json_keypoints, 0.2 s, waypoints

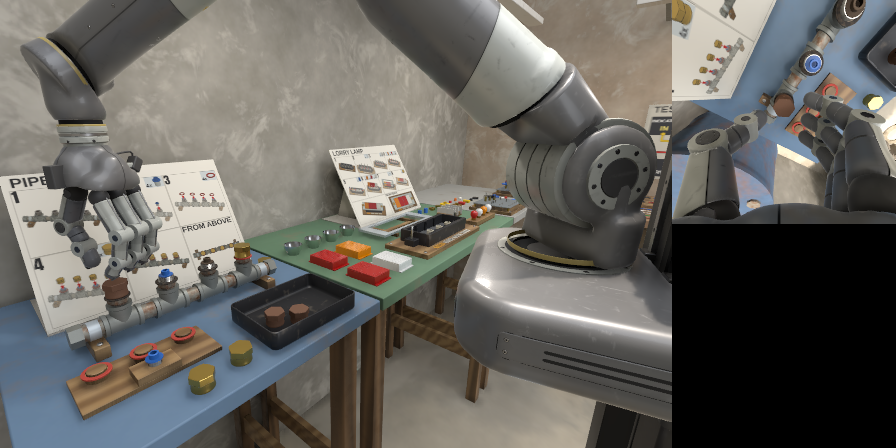R 684 219 1001, 0 0 -100, -96 -27 0, 46, tips 0 -35 176, 30 34 178, 0 34 178, -30 34 178. Base. Camera 119 510 1199, 45 -85 -27, -88 -47 -1
{"arm": {"points": [683.8, 219.9, 1120.5, 715.6, 228.3, 1000.5, 652.3, 210.5, 1000.5], "thumb": [0.0, -35.4, 175.7], "index": [30.3, 33.6, 177.9], "middle": [0.0, 33.7, 177.8], "ring": [-30.3, 33.6, 177.9]}, "base": [0.0, 0.0, 0.000]}

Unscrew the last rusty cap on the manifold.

{"arm": {"points": [683.7, 219.5, 1108.8, 715.7, 228.2, 988.9, 652.5, 210.0, 988.8], "thumb": [0.0, -35.5, 175.7], "index": [30.3, 33.7, 177.8], "middle": [0.0, 33.8, 177.8], "ring": [-30.3, 33.7, 177.9]}}
